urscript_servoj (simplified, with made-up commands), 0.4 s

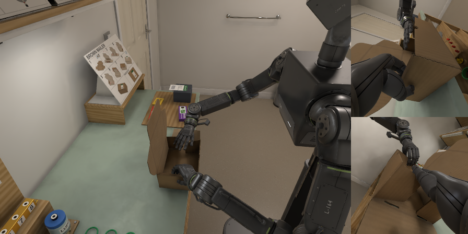R joints 21 40 -41 83 114 -52 -83, 461 -118 871, 5 49 -87, 22 85 49, 25, tips 42 88 64, 23 121 81, 3 129 85, -15 121 82, -33 103 72. L joints 3 32 -25 110 61 -40 -66, 471 95 906, 54 -19 -82, -18 93 -34, 13, tips 7 -31 101, 17 -55 104, 4 -57 104, -11 -59 103, -23 -57 92. Torso joints 818. Base. Camera 405 684 1599, 11 -82 -56, -99 -13 -1
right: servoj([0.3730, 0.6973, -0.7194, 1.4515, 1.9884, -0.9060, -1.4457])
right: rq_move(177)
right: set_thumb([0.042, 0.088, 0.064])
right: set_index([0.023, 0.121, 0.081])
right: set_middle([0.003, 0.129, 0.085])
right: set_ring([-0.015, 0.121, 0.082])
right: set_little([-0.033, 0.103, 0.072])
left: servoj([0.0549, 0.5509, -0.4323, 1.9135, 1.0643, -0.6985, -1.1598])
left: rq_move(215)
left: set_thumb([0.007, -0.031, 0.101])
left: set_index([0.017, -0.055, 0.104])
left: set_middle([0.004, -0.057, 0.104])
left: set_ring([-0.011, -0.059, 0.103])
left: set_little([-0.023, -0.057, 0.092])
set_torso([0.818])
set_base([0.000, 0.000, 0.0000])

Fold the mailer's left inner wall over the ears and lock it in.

right: servoj([0.3765, 0.6924, -0.7197, 1.4426, 1.9883, -0.9091, -1.4493])
right: rq_move(176)
right: set_thumb([0.043, 0.088, 0.063])
right: set_index([0.023, 0.122, 0.080])
right: set_middle([0.004, 0.129, 0.086])
right: set_little([-0.034, 0.103, 0.072])
left: servoj([0.1500, 0.5484, -0.5180, 1.8786, 0.9145, -0.8858, -1.1416])
left: rq_move(255)
left: set_thumb([0.015, -0.054, 0.091])
left: set_index([0.017, -0.041, 0.100])
left: set_middle([0.004, -0.047, 0.102])
left: set_ring([-0.010, -0.054, 0.101])
left: set_little([-0.023, -0.054, 0.092])
set_base([0.000, 0.000, -0.0002])
